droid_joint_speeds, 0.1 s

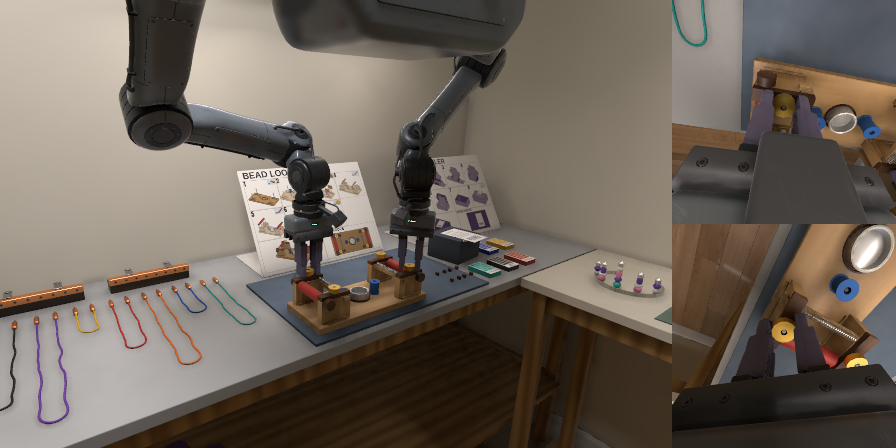R joints 62 51 -130 121 -37 -44 -165, 181 -245 104, 0 0 -100, 77 64 0, 25. L joints 44 6 -91 84 -78 -45 164, 281 -36 103, 0 0 -100, 0 -100 0, 25. Torso joints 776. Base. Camera -459 417 457, 78 -56 -28, -57 -82 2

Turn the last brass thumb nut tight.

[0.00, 0.02, 0.00, 0.01, 0.02, 0.00, -0.02, 0.79, -0.01, 0.00, 0.00, 0.01, -0.01, -0.01, 0.02, 0.79, 0.000, 0.000, 0.000, 0.00]
